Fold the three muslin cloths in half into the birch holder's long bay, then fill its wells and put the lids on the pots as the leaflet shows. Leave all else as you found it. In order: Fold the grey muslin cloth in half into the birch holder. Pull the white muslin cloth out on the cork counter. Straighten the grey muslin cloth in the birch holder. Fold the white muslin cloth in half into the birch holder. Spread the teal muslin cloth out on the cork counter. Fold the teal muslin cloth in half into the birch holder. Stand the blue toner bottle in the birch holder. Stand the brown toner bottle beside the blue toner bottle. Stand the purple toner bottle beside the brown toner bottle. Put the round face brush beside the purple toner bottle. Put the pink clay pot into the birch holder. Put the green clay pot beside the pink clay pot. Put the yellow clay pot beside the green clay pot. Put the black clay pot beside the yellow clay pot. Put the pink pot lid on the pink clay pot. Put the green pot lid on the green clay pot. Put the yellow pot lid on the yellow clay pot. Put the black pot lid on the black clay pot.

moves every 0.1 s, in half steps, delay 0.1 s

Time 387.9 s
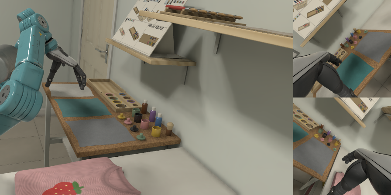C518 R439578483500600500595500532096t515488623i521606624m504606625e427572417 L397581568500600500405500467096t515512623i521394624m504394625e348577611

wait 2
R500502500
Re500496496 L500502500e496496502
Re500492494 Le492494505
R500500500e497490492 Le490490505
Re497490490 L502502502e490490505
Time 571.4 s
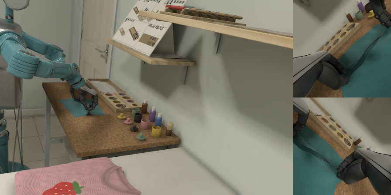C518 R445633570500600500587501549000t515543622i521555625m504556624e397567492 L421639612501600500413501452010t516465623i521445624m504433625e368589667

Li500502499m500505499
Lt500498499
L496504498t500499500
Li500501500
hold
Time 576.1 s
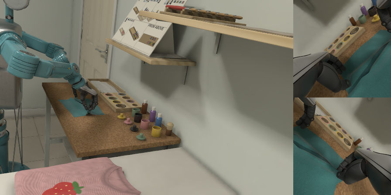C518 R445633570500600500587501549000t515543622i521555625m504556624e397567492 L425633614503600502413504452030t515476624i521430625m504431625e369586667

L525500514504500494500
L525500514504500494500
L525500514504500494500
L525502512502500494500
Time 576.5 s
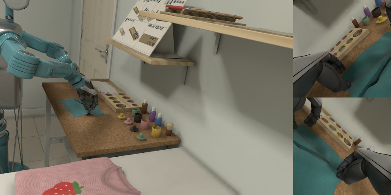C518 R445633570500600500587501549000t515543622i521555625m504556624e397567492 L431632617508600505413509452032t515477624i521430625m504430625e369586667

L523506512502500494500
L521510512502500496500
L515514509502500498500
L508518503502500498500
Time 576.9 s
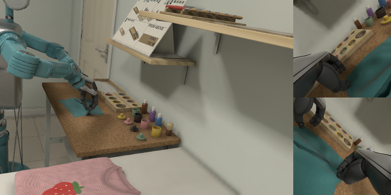C518 R445633570500600500587501549000t515543622i521555625m504556624e397567492 L436633620511599506413513452032t515477624i521430625m504430625e369586667

L502518500
L500514500
L500508500
hold
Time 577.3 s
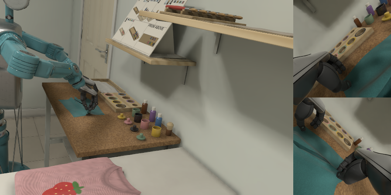C518 R445633570500600500587501549000t515543622i521555625m504556624e397567492 L437637621512599507413514452032t515477624i521430625m504430625e369587667

hold
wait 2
L500502500
L500504500
L500506500
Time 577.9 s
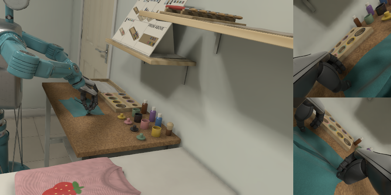C518 R445633570500600500587501549000t515543622i521555625m504556624e397567492 L437637621512599507413514452032t515477624i521430625m504430625e369588667

L500506500
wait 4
Lt500500501
hold
hold
hold
L502506502
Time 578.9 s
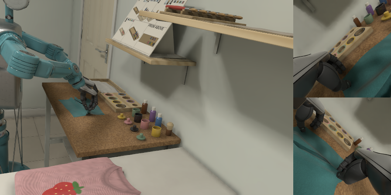C518 R445633570500600500587501549000t515543622i521555625m504556624e397567492 L437637620512599507413514452031t515476625i521430625m504430625e369588667

L504506504
L506504506t501501500
L508504505
L511504507
L511504507t501497499
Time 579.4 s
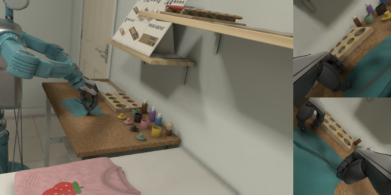C518 R445633570500600500587501549000t515543622i521555625m504556624e397567492 L438637621512599506413514452034t515479625i521430625m504430625e369588666

L511504507t501495499
L511504507t501494499
L511502507t501494499
L511502507
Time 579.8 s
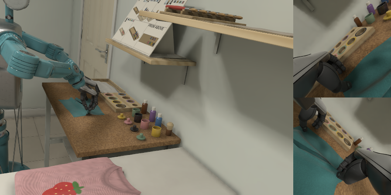C518 R445633570500600500587501549000t515543622i521555625m504556624e397567492 L439637622512599507413513452034t515479624i521430625m504430625e369588666

L510502505
L508502503
L508502505t500498500
L510502505
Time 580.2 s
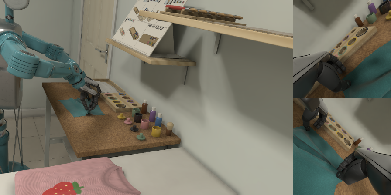C518 R445633570500600500587501549000t515543622i521555625m504556624e397567492 L441638623512599507413514452030t516475624i521430625m504430625e369587666

L510504505t500499500
L508504505
L509504507
L511504507t500498500
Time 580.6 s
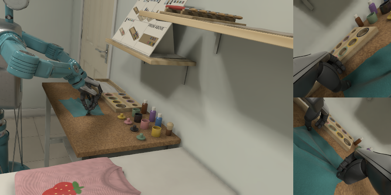C518 R445633570500600500587500549000t515543622i521555625m504556624e397567492 L443638624512599507413514452031t515476624i521430625m504430625e369587666

L511504507
L508504505
Lt500496500
hold
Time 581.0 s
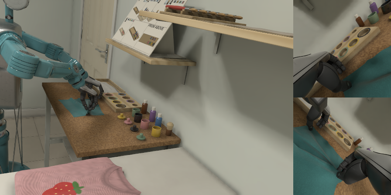C518 R445633570500600500587501549000t515543622i521555625m504556624e397567492 L444637625512599507413514452033t515478625i521430625m504430625e369587665

Lt501495500
hold
Lt501495499
Lt501494499
L500500500500500500500t501499499i500497500m500496500
L500494502t501507499i500491500m500491500
L500488502t500516500i500486500m500486500
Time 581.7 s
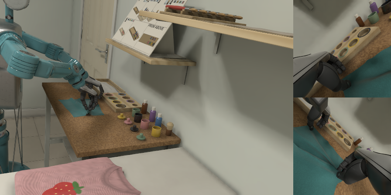C518 R445633570500600500587501549000t515543622i521555625m504556624e397567492 L445637625512599507413513452031t515475624i521429625m504429625e369587665

L498480500t499517500i500487500m500487500
L494472496
L483470491
L473474486t500502500
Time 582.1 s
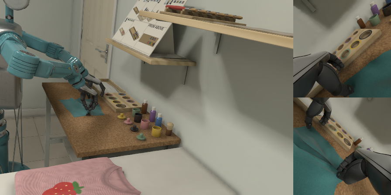C518 R445633570500600500587501549000t515543622i521555625m504556624e397567492 L444633625512599506413514452062t515492624i522414625m504414625e370585666

L464484481
L462492479
L460498477500500502500
L460498477e500500498
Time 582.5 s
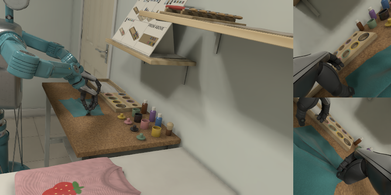C518 R445633570500600500587501549000t515543622i521555625m504556624e397567492 L437629621512599506413514452065t515494624i522414625m504413625e370585668

L460498477498500502500e500500498
L460498477e500502496
L458500477
L458498477500498502500
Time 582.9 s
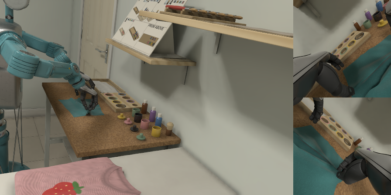C518 R445633570500600500587501549000t515543622i521555625m504556624e397567492 L429629616511599506413513452065t515494624i522414625m504413625e369586667

L460498479
L462504479500500504500
L469518482
L477528486
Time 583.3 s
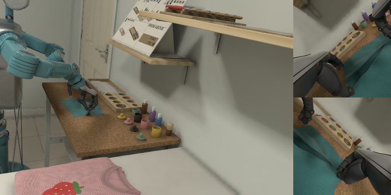C518 R445633570500600500587501549000t515543622i521555625m504556624e397567492 L420629611510599506413512452065t515494624i522414625m504413625e369587665

L490532495
L498530498
L500524500498500500500
L500518500
